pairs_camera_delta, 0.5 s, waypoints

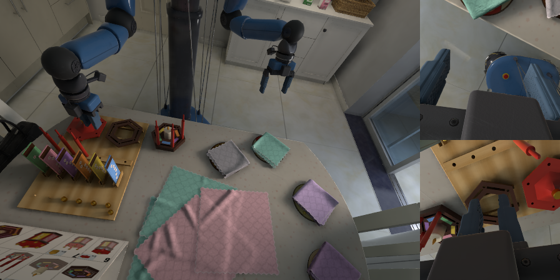R -389 -57 659, -14 57 81, -95 -30 4, 22. L 272 -215 853, -11 76 64, -98 4 -21, 94. Base. Camera 768, 15 -57 -81

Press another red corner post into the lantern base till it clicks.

R: position x=-72 y=+18 z=-11 rotation rx=-0.2 ry=+0.7 rz=+1.4 | L: position x=+0 y=+0 z=+0 | base forward=+0 left=+0 turn_left=+0.0
